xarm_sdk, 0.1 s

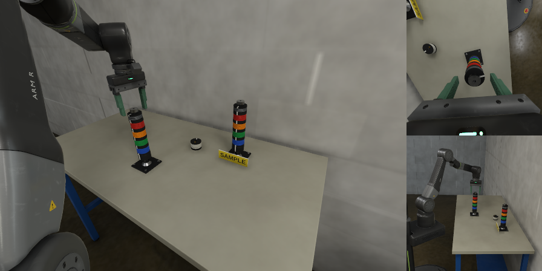R 614 -12 247, 0 0 -100, -67 74 0, 74. Camera -37 -194 481, 87 -8 -49, -11 -99 -4
arm.set_servo_cartesian([614.4, -11.7, 247.4, 179.8, -0.2, -138.1])
arm.set_gripper_position(571)

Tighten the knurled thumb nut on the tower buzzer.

arm.set_servo_cartesian([614.5, -11.3, 250.7, 179.8, -0.2, -138.1])
